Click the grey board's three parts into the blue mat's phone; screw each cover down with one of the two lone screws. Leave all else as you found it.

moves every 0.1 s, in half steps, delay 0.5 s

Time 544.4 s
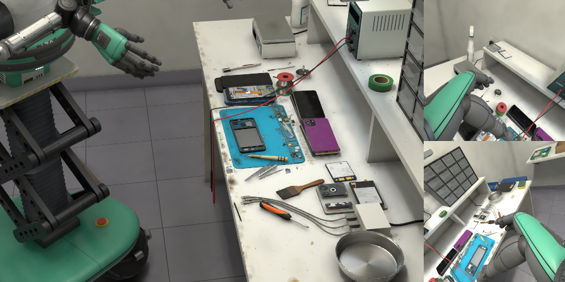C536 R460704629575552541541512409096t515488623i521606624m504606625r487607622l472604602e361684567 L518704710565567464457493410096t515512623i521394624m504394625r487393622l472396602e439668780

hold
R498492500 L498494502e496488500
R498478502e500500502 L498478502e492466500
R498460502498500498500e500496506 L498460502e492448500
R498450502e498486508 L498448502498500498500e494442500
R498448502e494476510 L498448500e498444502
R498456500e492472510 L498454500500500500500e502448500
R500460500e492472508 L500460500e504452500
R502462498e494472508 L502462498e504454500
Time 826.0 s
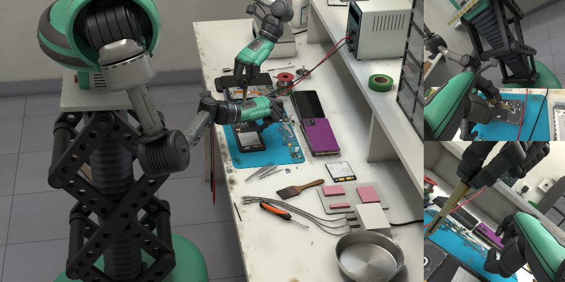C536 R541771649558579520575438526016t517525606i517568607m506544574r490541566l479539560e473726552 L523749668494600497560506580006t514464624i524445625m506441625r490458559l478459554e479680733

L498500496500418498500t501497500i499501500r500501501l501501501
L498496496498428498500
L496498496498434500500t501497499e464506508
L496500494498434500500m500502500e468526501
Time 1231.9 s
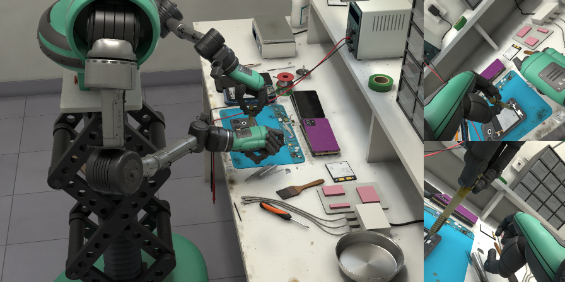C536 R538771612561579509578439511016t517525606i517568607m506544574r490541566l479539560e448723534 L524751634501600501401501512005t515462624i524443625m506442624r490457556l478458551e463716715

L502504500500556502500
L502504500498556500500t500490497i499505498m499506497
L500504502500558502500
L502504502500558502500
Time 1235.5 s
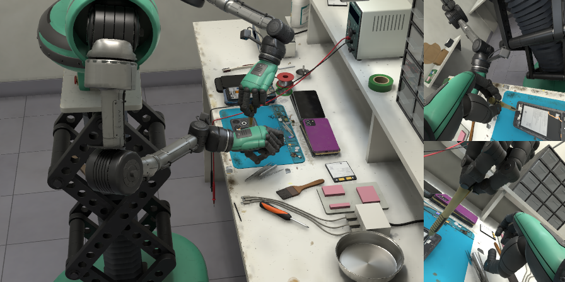C536 R538771612561579509578439511016t517525606i517568607m506544574r490541566l479539560e448723534 L525751634499600492570506572004t514462624i524443624m505442624r490457556l478458551e488697712

hold
hold
hold
L500504500502506500500
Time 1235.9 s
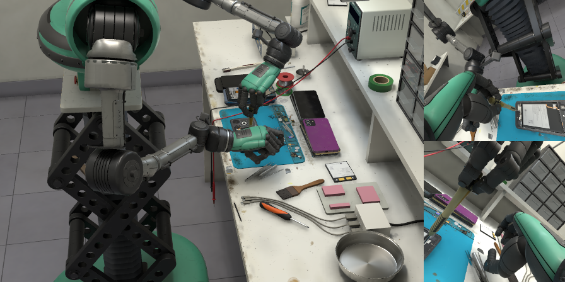C536 R538771612561579509578439511016t517525606i517568607m506544574r490541566l479539560e448723534 L525751634497600493579506560004t514462624i524443624m505442624r490457556l478458551e491697708

L500504498502518500500
L500504498500530500500
L500506500500542500500
L502504500500550502500
L502504500500554502500
L500504498500554500500
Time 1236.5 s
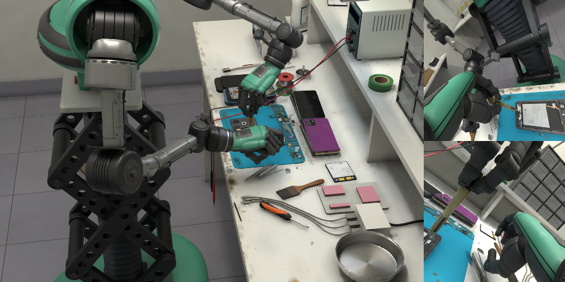C536 R538771612561579509578439511016t517525606i517568607m506544574r490541566l479539560e448723534 L525751634497600493583506556004t514462624i524443624m505442624r490457556l478458551e492696707

L500504500502552500500
L500504500502552502500t502489496i499505499m501505498
L502504500500554500500
L500504498500554500500
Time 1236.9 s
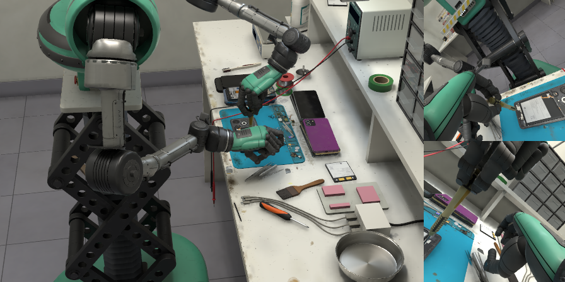C536 R538771612561579509578439511016t517525606i517568607m506544574r490541566l479539560e448723534 L526751634494600493597507524004t514462624i524443624m505443624r490457556l478458551e497694698

L500504498502554500500
L500504498502548500500
L500504498500538500500
L500504500500524500500
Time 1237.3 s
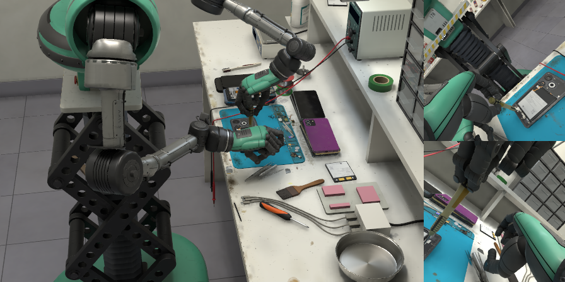C536 R538771612561579509578439511016t517525606i517568607m506544574r490541566l479539560e448723534 L526751634492600495599507486004t514462624i524443625m506442624r490457556l478458551e500692690

L500504500500512500500
hold
hold
L500504500502500500500e504492498
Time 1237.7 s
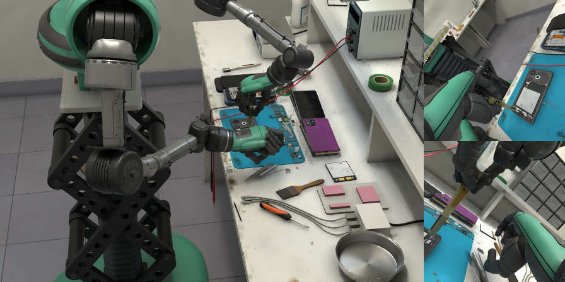C536 R538771612561579509578439511016t517525606i517568607m506544574r490541566l479539560e448723534 L526751634491600498588507454004t515462624i524443625m506442624r490457556l478458551e502690684

L500498500500500500500e502496500
Le502496502
L500498502502490500500e504490506
L500496504502468498500e505482518
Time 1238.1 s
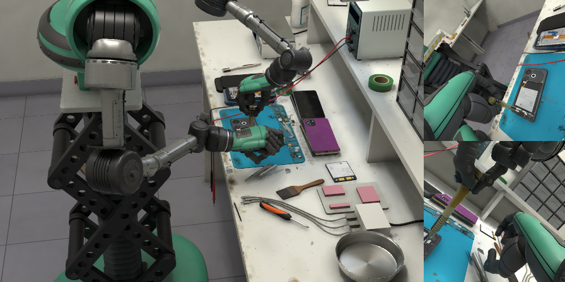C536 R538771612561579509578439511016t517525606i517568607m506544574r490541566l479539560e448723534 L526751634491600498586507449004t515462624i524443625m506442624r490457556l478458551e503690683

L498496504500444498500e504478536
L498498506500422498500
L498500506500406498500e481510575
L496498506500400498500
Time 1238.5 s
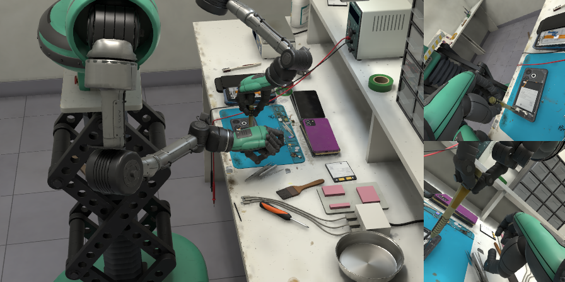C536 R538771612561579509578439511016t517525606i517568607m506544574r490541566l479539560e448723534 L526751634491600498587507451005t515462624i524443625m507442624r490457556l478458551e503688684

L496496506500400498500
L494498504500402498500
L494498504500400498500
L494498502498400498500
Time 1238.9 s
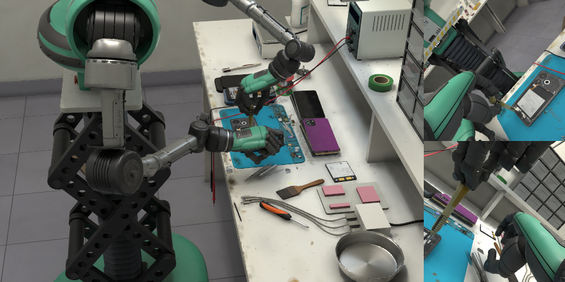C536 R538771612561579509578439511016t517525606i517568607m506544574r490541566l479539560e448723534 L525751634494600495600506503005t515462624i524443625m507442624r490457556l478458551e502686695

L494498500498400498500
L494500500498402498500
L494498498498402498500
L494498496498404498500
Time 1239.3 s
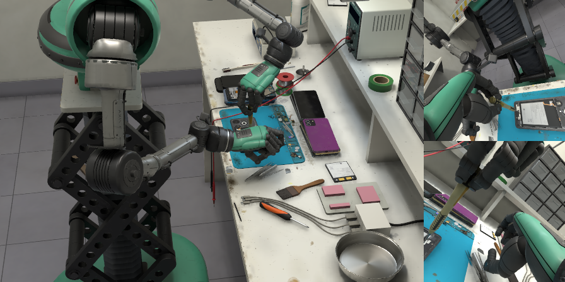C536 R538771612561579509578439511016t517525606i517568607m506544574r490541566l479539560e448723534 L525751635500600494572504569005t515462624i524443625m507442624r490457556l478458551e492690714

L494498494498406496500e437542519
L496500494500404496500e432572497
L498500496500400498500
L500498494500400496500
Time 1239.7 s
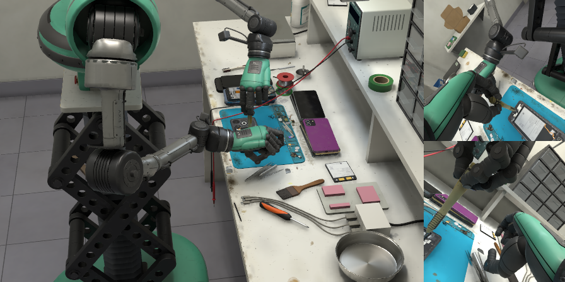C536 R538771612561579509578439511016t517525606i517568607m506544574r490541566l479539560e448723534 L524751635504600496508503600005t515462624i524443625m507442624r490457556l478458551e479691728

L502498494500400496500
L504498494500398496500
L504498494502398496500
L506498496502398498500t501490497i498507498e505562396
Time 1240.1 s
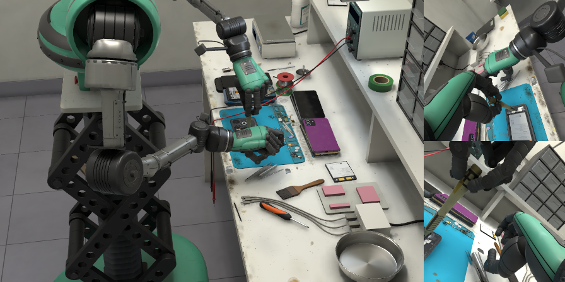C536 R538771612561579509578439511016t517525606i517568607m506544574r490541566l479539560e448723534 L523751634506600501441503581005t515462624i524443625m507442624r490457556l478458551e467701729

L504498496502406498500
L502500496502424498500
L502500498502446498500
L500500500502472500500
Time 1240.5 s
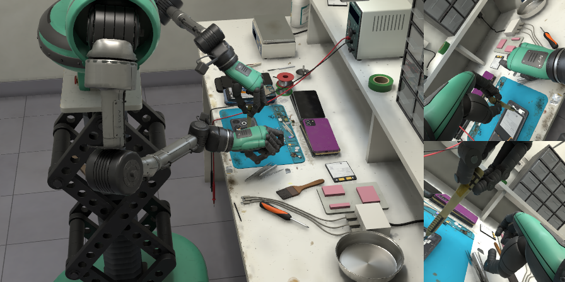C536 R538771612561579509578439511016t517525606i517568607m506544574r490541566l479539560e448723534 L523751634505600505402504521005t515462624i524443625m507442624r490457556l478458551e463716714

hold
hold
hold
L500498500i499505498m499504499
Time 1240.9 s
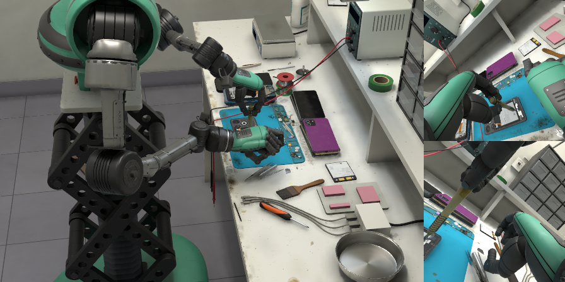C536 R538771612561579509578439511016t517525606i517568607m506544574r490541566l479539560e448723534 L524751633502600507406505465005t515463624i523443625m507442624r490457556l478458551e464724697

hold
L500496504494500496500
L500496508490500494500
L500498506492500496500t501491498i499506498
L500500502
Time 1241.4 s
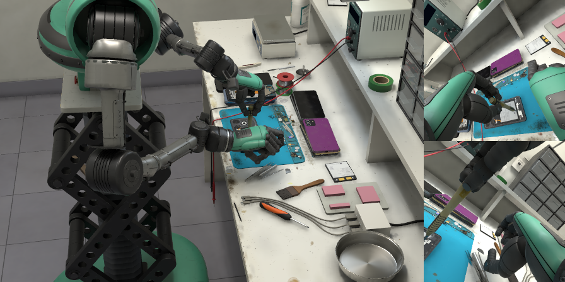C536 R538771612561579509578439511016t517525606i517568607m506544574r490541566l479539560e448723534 L524751633502600508408504462005t515463624i523443625m506442624r490457556l478458551e464724695

hold
Lt501492497i499505498
L500500500t501494498i499504499m501503499
Lt501495498i499503499m501502499
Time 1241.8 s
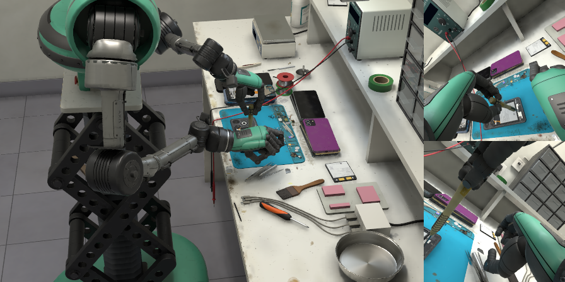C536 R538771612561579509578439511016t517525606i517568607m506544574r490541566l479539560e448723534 L524751634504600504408505462005t515462624i524443625m506442625r490457556l478458551e462724698

Lt501496499r500500501l501501501
L496500502r500501502l501501502
L492500504
L492500502t500494498
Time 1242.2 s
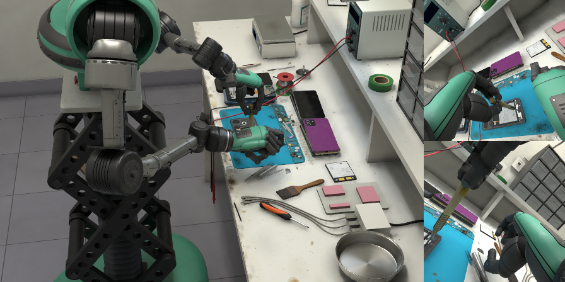C536 R538771612561579509578439511016t517525606i517568607m506544574r490541566l479539560e448723534 L524751634505600503408505462005t514462624i524443625m506442625r490457556l478458551e462724698

hold
hold
Lt501494498i499504498
Lt501492498m500503499r500499499l500500499
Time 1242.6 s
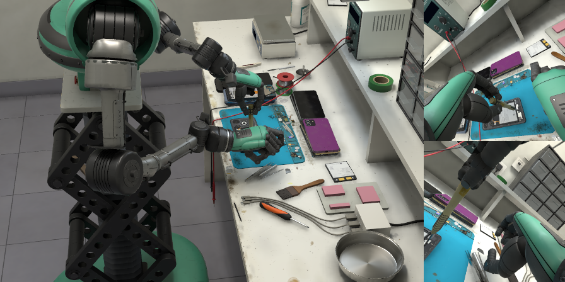C536 R538771612561579509578439511016t517525606i517568607m506544574r490541566l479539560e448723534 L524751634505600503408505462006t515463625i524443625m506442625r490458557l478459552e461724698

Li499505498r499499498
L502500500t501490497m499504498l500499499
Li499506498
Lt501491497
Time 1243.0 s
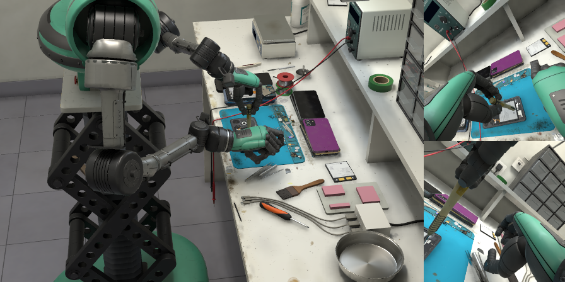C536 R538771612561579509578439511016t517525606i517568607m506544574r490541566l479539560e448723534 L523751634505600503408505462006t515463624i524443625m506442625r490458558l478459553e461724698

L500502500
hold
hold
hold
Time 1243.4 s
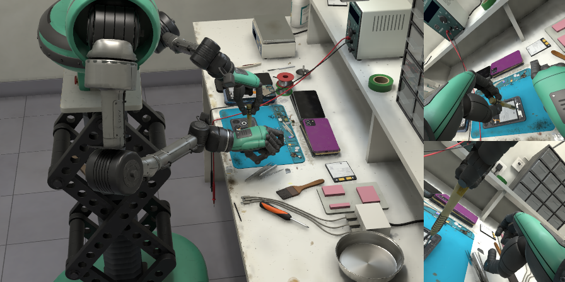C536 R538771612561579509578439511016t517525606i517568607m506544574r490541566l479539560e448723534 L523751634505600503408505462005t515462624i524443625m506442625r490457556l478458552e461724698

L500500500
hold
hold
L500498500
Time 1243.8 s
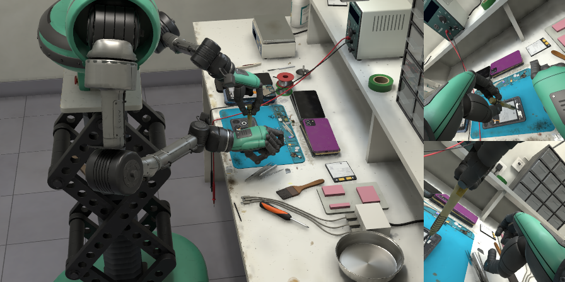C536 R538771612561579509578439511016t517525606i517568607m506544574r490541566l479539560e448723534 L523751634505600503408505462005t515462624i524443625m506442624r489457556l478458551e461725698

L500496500
hold
hold
L500498500
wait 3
L504500498502500504500
L506500496506500508500e519496489
hold
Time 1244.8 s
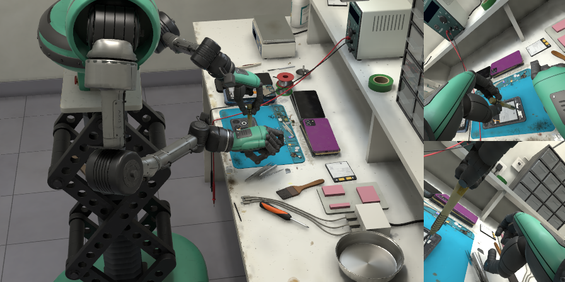C536 R538771612561579509578439511016t517525606i517568607m506544574r490541566l479539560e448723534 L523751634505600503408505462005t515462624i524443625m506442624r489457556l478458551e461724698

hold
L500500500500500502500
hold
hold
hold
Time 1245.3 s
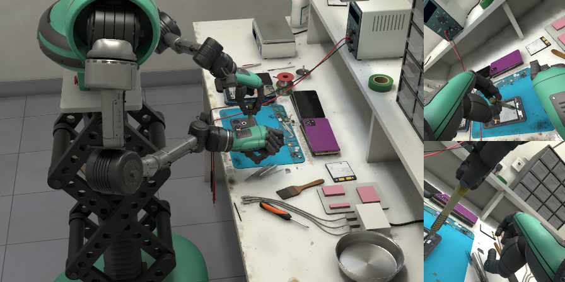C536 R538771612561579509578439511016t517525606i517568607m506544574r490541566l479539560e448723534 L524751634501600505408503462005t515462624i524443625m506442624r489457556l478458551e464724697

hold
L498500500
L498502500
hold
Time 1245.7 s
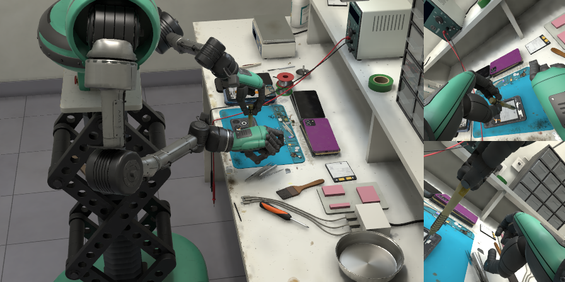C536 R538771612561579509578439511016t517525606i517568607m506544574r490541566l479539560e448723534 L524751634500600505408502462005t515462624i524443625m506442624r489457556l478458551e464724696

L500502500
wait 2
L500498500
L500496500
hold
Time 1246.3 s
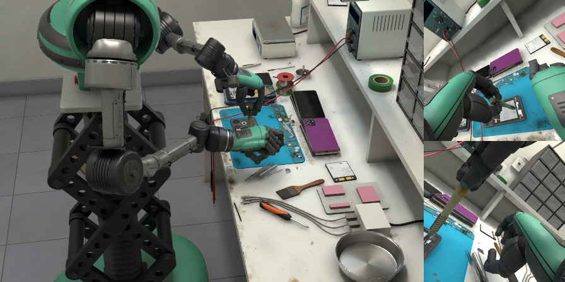C536 R538771612561579509578439511016t517525606i517568607m506544574r490541566l479539560e448723534 L524751634500600505408502462005t515462624i524443625m506442624r489457556l478458551e464724696

L502498500
hold
Lt500491497m501504499l500500499
hold
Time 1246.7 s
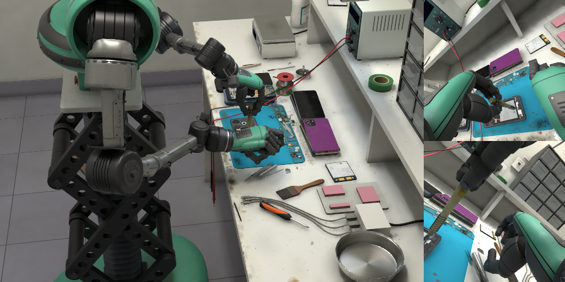C536 R538771612561579509578439511016t517525606i517568607m506544574r490541566l479539560e448723534 L524751634500600505408502462005t515462624i524443625m506442624r489457556l478458551e464724696

hold
hold
hold
L498500500t500492497i498505498m499504498
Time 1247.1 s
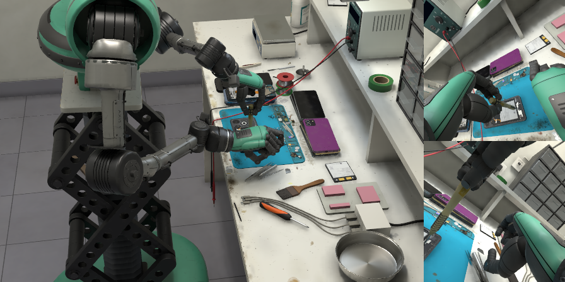C536 R538771612561579509578439511016t517525606i517568607m506544574r490541566l479539560e448723534 L524751634500600505408502462005t515462624i524443625m506442625r489457556l478458551e464724696

L498502500t500493498i498504499
hold
L500502500t501491497i499505498
Lt501490497
hold
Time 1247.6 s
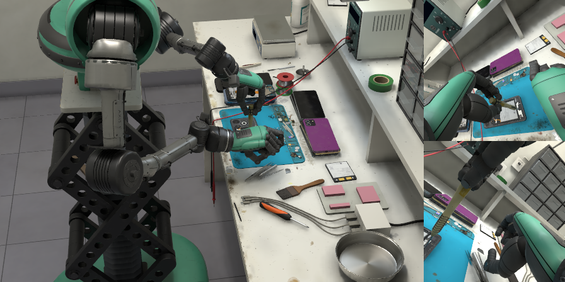C536 R538771612561579509578439511016t517525606i517568607m506544574r490541566l479539560e448723534 L524751634500600505408502462005t514462624i524443625m507442625r489457556l478458551e464724696

hold
hold
Lt501490497i499506498m500505498
L500500500
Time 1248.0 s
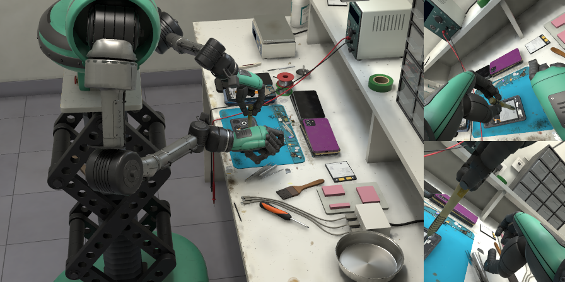C536 R538771612561579509578439511016t517525606i517568607m506544574r490541566l479539560e448723534 L524751634500600505408502462005t514462624i523443625m506442625r489457556l478458551e464724696

hold
hold
hold
hold
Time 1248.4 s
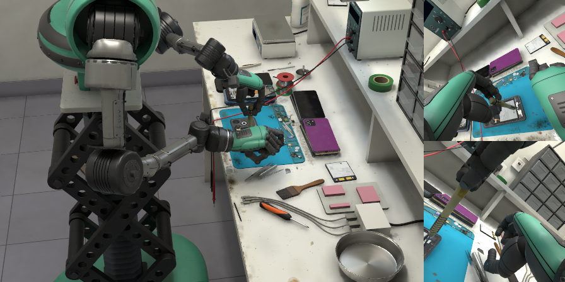C536 R538771612561579509578439511016t517525606i517568607m506544574r490541566l479539560e448723534 L524751634500600505408502462005t514462624i524443625m506442625r489457556l478458551e464724696

hold
hold
Lt501491497i499505498m500504498
hold
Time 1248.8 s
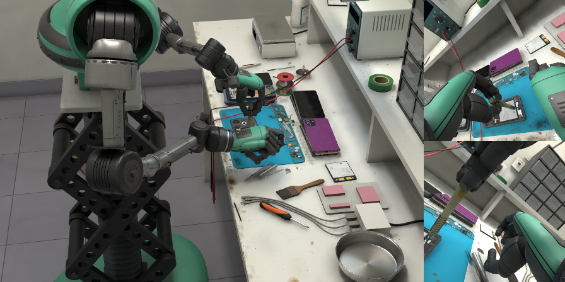C536 R538771612561579509578439511016t517525606i517568607m506544574r490541566l479539560e448723534 L524751634500600505408502462005t514462624i524443625m506442625r489457556l478458551e464724696

L500498500
L500494500
hold
Lt501490497m500505498
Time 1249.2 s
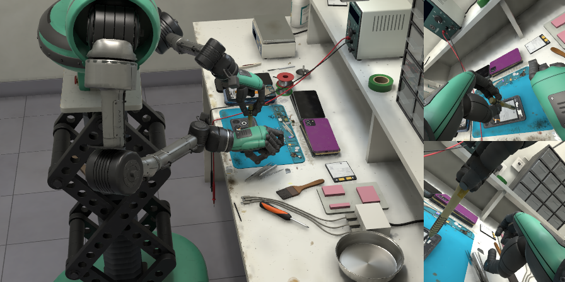C536 R538771612561579509578439511016t517525606i517568607m506544574r490541566l479539560e448723534 L524751634500600505408502462005t514462624i524443625m506442625r489457556l478458551e464724696

hold
hold
L500500502
hold
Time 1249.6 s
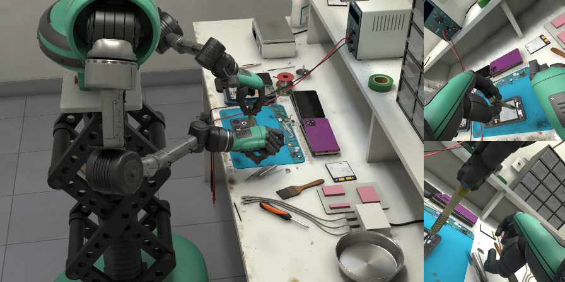C536 R538771612561579509578439511016t517525606i517568607m506544574r490541566l479539560e448723534 L524751634500600505408502462005t514462624i524443625m506442625r489457556l478458551e464724696

L500500502
L498502502
hold
L500502500
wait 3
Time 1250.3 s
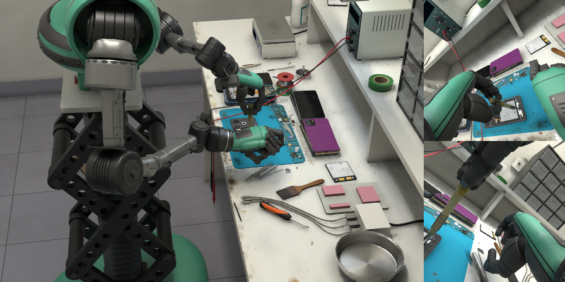C536 R538771612561579509578439511016t517525606i517568607m506544574r490541566l479539560e448723534 L524751634500600505408502462005t514462624i524443625m506442625r489457556l478458551e463724697

L498500498502500498500
L498500496504502498500
L498502496504514498500
L500502500502530500500
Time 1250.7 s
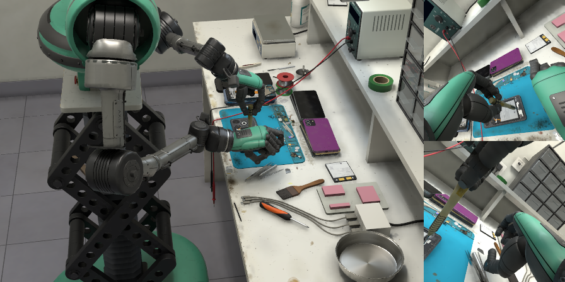C536 R538771612561579509578439511016t517525606i517568607m506544574r490541566l479539560e448723534 L524751634500600505408502462005t514462624i524443625m506442625r489457556l478458551e463724697

L500502502500548500500
L500502502500560502500
L500500502500564502500
L500500502500566500500t502490497i498505499
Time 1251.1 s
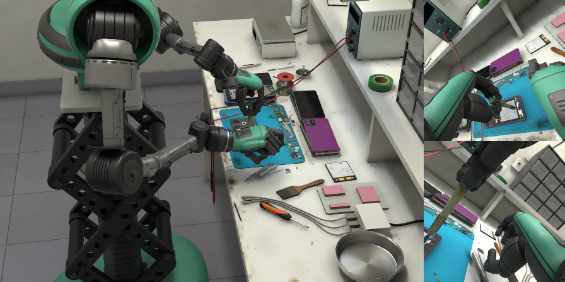C536 R538771612561579509578439511016t517525606i517568607m506544574r490541566l479539560e448723534 L524751633502600507406504466005t514462624i524443625m506442625r489457556l478458551e464724697

L498502500500566500500
L498502500500566502500
L500504502500566502500
L502502504500566500500t502491497m500504498
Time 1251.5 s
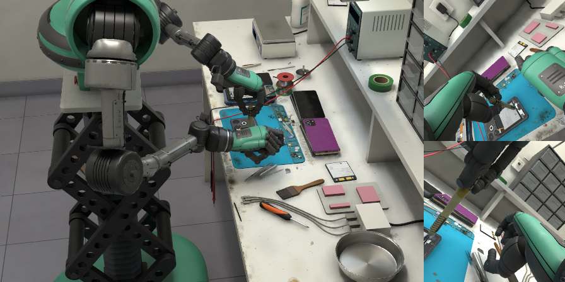C536 R538771612561579509578439511016t517525606i517568607m506544574r490541566l479539560e448723534 L524751634504600507400503505005t514462624i524443625m506442625r489457556l478458551e463719709

L500502504502566502500t502492497i499505498
L500504502502564502500
L502502502500554502500t501492497m500503499
L502502502498540502500t501489497i499506498m500504499
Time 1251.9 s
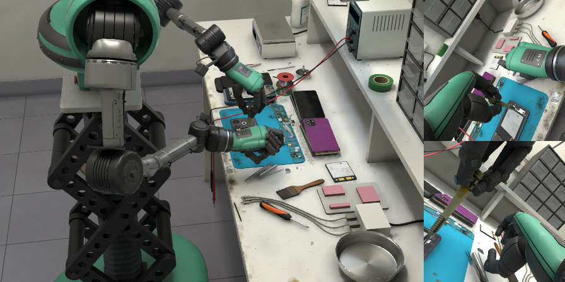C536 R538771612561579509578439511016t517525606i517568607m506544574r490541566l479539560e448723534 L524751634507600505414503552005t515462624i523442625m506442624r489457556l478458551e463711721

L502502500498522500500t501488496
L500502500500508500500
Lm500505498
Lt501489497
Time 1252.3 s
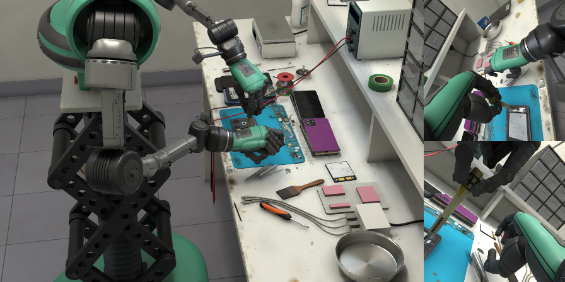C536 R538771612561579509578439511016t517525606i517568607m506544574r490541566l479539560e448723534 L524751634508600503445502584005t515463624i523443625m506443624r489457556l478458551e467703728

Lt501490497
L504504502498500504500
L512504507496498510500m500504498
L514504507495506512500t501491497
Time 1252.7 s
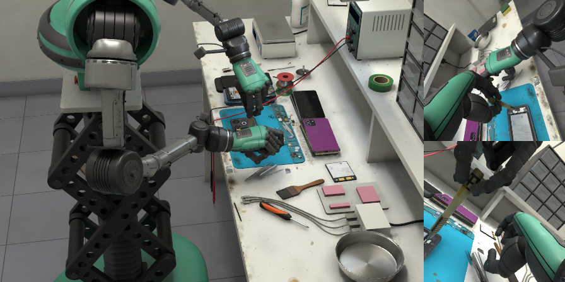C536 R538771612561579509578439511016t517525606i517568607m506544574r490541566l479539560e448723534 L524751634508600501454502589005t515462624i524443625m506442625r489457556l478458551e468701728

L508504504498520508500i499505498
L504504500502536504500
L500504498502550502500
L500504498500560502500t501490496i499506498
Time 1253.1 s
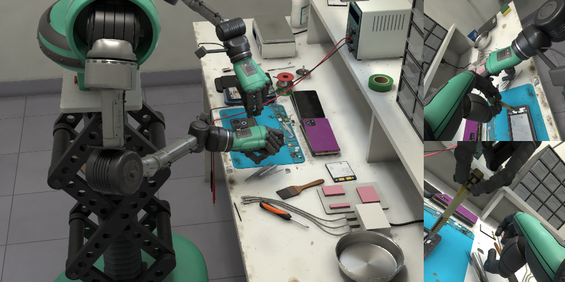C536 R538771612561579509578439511016t517525606i517568607m506544574r490541566l479539560e448723534 L525751634505600500454503589005t515462624i524443625m506442625r489457556l478458551e469701728

L500504498500562502500t501489496m500505498
L500504498500564500500
L500502498500564500500
L500502498502558502500
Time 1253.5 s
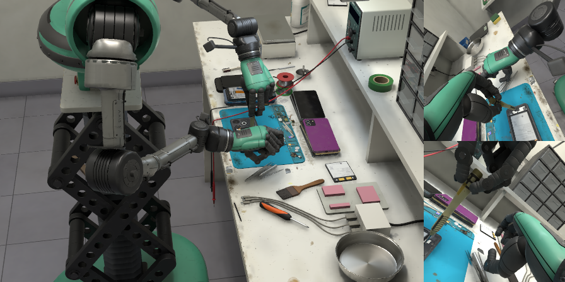C536 R538771612561579509578439511016t517525606i517568607m506544574r490541566l479539560e448723534 L526751634501600499477501597005t515462624i524443625m506442624r489457556l478458551e473698727

L500504498502548502500
L498504500500534500500
L498504500500516500500
hold
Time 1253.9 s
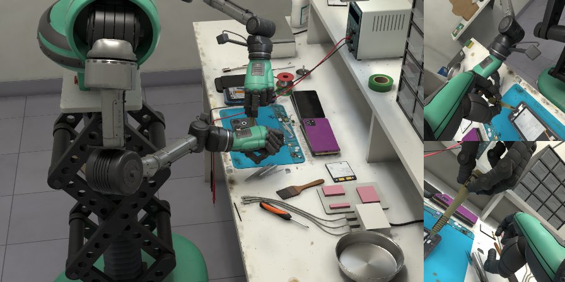C536 R538771612561579509578439511016t517525606i517568607m506544574r490541566l479539560e448723534 L526751634501600498523502597004t515462624i524443625m506442624r489457556l478458551e481697721

hold
hold
hold
L500504504500500500500
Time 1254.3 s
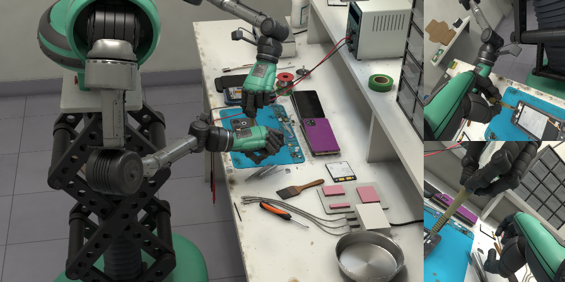C536 R538771612561579509578439511016t517525606i517568607m506544574r490541566l479539560e448723534 L526751634501600497546502589004t515462624i524443625m506442624r489457556l478458551e485697717

L500504506498500500500
L500504504498512500500
L498504502500528500500
L498504498500546500500
L500504498500560502500
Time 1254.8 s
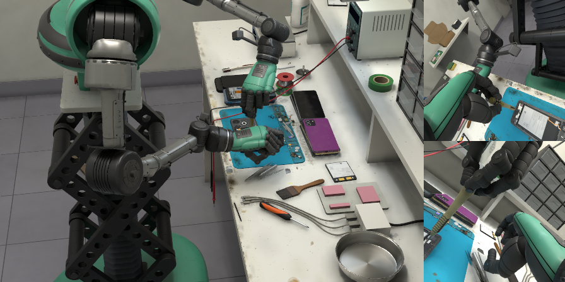C536 R538771612561579509578439511016t517525606i517568607m506544574r490541566l479539560e448723534 L526751634501600497546502589004t515462624i524443625m506442624r489457556l478458551e485697717

L500504498502568502500
L498504498502568500500
L498502498502558500500
L500502500502546500500
